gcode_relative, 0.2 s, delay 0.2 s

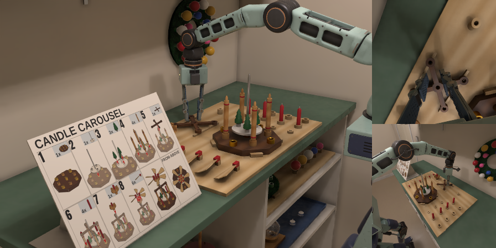R 712 -8 49, 0 0 -100, -72 -70 0, 33. Base. Camera -272 1395 649, 55 -76 -35, -81 -59 0

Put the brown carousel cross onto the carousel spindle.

G91 G1 X0.0 Y0.0 Z0.0 A0.0 B0.0 C0.0 S0.0
